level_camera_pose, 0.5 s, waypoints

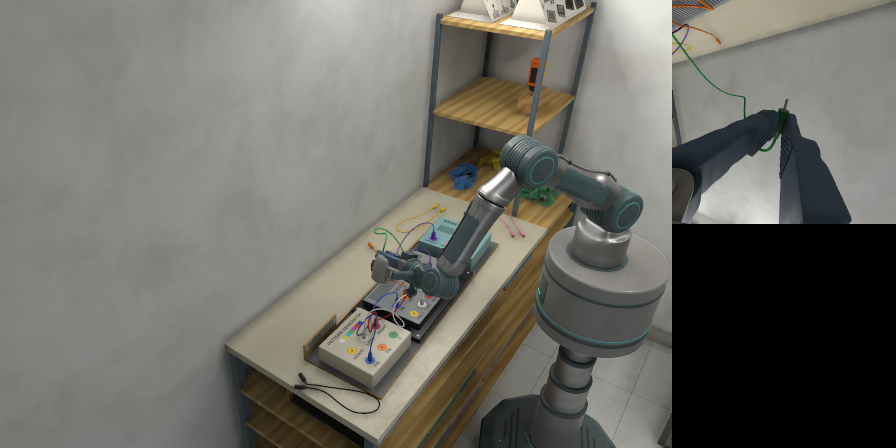R 117 1003 1345, -55 23 80, -81 -35 -46, 9. Base. Camera 1325, -1 55 83, 100 2 0
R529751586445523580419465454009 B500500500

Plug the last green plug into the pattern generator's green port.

R538781570427502569431496427007
